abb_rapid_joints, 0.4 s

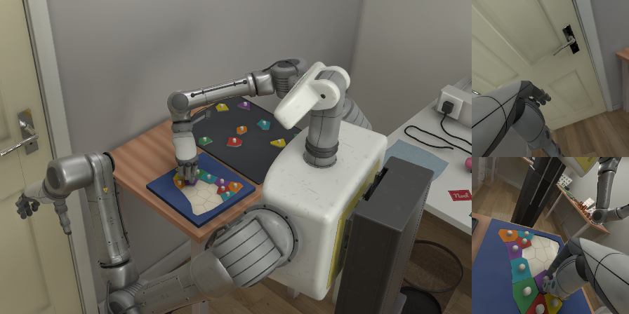R joints 55 56 -64 90 114 -80 -94, 561 -267 32, 0 0 -100, -66 75 0, 1, tips 16 36 134, 17 61 136, 7 47 77, -11 44 68. L joints 37 12 -6 118 9 -115 21, 635 226 224, 0 0 -100, -100 0 0, 104, tips 9 10 133, 25 -112 135, 6 -113 135, -11 -113 131. Torso joints 741. Base. Camera -297 971 1341, 38 -68 -63, -86 -51 3
T_ROB_R: MoveAbsJ [55.2,56.5,-64.2,90.4,113.6,-80.4,-94.2], vmax, fine, tool0;
T_ROB_R: g_MoveTo 1.4;
T_ROB_R: Set_thumb [16.2,36.3,134.4];
T_ROB_R: Set_index [17.2,61.0,135.6];
T_ROB_R: Set_middle [7.1,46.7,76.7];
T_ROB_R: Set_ring [-10.7,43.5,68.2];
T_ROB_L: MoveAbsJ [37.0,12.1,-6.1,117.8,9.2,-115.3,20.5], vmax, fine, tool0;
T_ROB_L: g_MoveTo 103.7;
T_ROB_L: Set_thumb [8.8,9.9,133.1];
T_ROB_L: Set_index [24.9,-112.5,134.8];
T_ROB_L: Set_middle [6.5,-112.5,135.3];
T_ROB_L: Set_ring [-11.4,-113.1,131.3];
Set_torso [741.1];
Set_base [0.0,0.0,0.0];

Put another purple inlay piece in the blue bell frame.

T_ROB_R: MoveAbsJ [55.1,56.4,-64.1,90.0,113.4,-79.9,-93.9], vmax, fine, tool0;
T_ROB_R: g_MoveTo 0.0;
T_ROB_R: Set_thumb [16.8,40.2,133.7];
T_ROB_R: Set_index [17.3,57.6,134.5];
T_ROB_R: Set_middle [7.0,46.6,76.6];
T_ROB_R: Set_ring [-10.7,43.5,68.1];
Set_base [0.0,-0.2,0.0];
